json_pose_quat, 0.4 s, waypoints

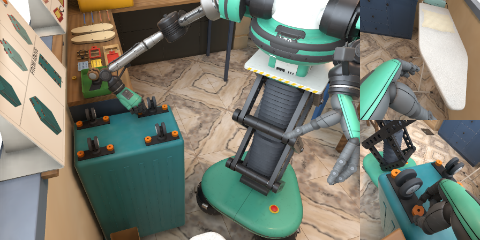R 287 -503 732, -26 -1 -97, 1 100 -1, 8, tips 11 31 123, 17 64 125, 6 45 63, -10 43 56, -22 42 51. L 483 211 1110, 59 -40 -70, -36 -91 21, 96, tips 15 12 123, 21 -106 124, 4 -106 125, -13 -107 122, -28 -104 102. Base. Camera 944 231 1568, -58 -45 -68, -60 80 -2
{"right": {"position": [0.287, -0.503, 0.732], "rotation": [0.131, -0.004, -0.991, 0.006], "gripper": 0.008, "thumb": [0.011, 0.031, 0.123], "index": [0.017, 0.064, 0.125], "middle": [0.006, 0.045, 0.063], "ring": [-0.010, 0.043, 0.056], "little": [-0.022, 0.042, 0.051]}, "left": {"position": [0.483, 0.211, 1.110], "rotation": [0.165, 0.913, -0.137, 0.348], "gripper": 0.096, "thumb": [0.015, 0.012, 0.123], "index": [0.021, -0.106, 0.124], "middle": [0.004, -0.106, 0.125], "ring": [-0.013, -0.107, 0.122], "little": [-0.028, -0.104, 0.102]}, "base": [0.000, 0.000, 0.000]}

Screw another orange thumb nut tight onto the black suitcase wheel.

{"right": {"position": [0.286, -0.503, 0.733], "rotation": [0.132, -0.021, -0.991, 0.005], "gripper": 0.000, "thumb": [0.025, 0.069, 0.104], "index": [0.022, 0.029, 0.107], "middle": [0.006, 0.044, 0.063], "little": [-0.021, 0.042, 0.051]}, "left": {"position": [0.483, 0.211, 1.109]}}
